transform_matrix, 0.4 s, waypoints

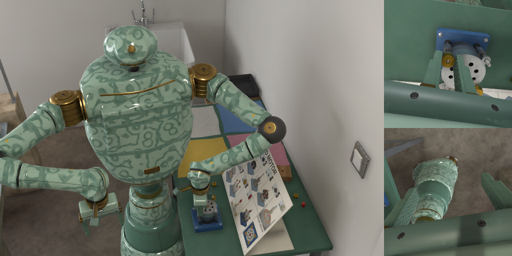R 354 -208 275, 0 1 -100, 1 -100 -1, 98. L 265 144 106, -2 -1 -100, -96 29 1, 19. Base. Camera 1215 -180 1335, -74 23 -63, 32 95 -2
right matrix: 1.000 0.011 -0.003 0.354 0.011 -1.000 0.008 -0.208 -0.003 -0.008 -1.000 0.275; gripper: 0.098
left matrix: -0.285 -0.958 -0.016 0.265 -0.958 0.285 -0.006 0.144 0.010 0.013 -1.000 0.106; gripper: 0.019
base: 0.000 0.000 0.000

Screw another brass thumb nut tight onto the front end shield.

left matrix: -0.802 -0.598 -0.015 0.265 -0.598 0.802 -0.007 0.144 0.017 0.003 -1.000 0.105; gripper: 0.016
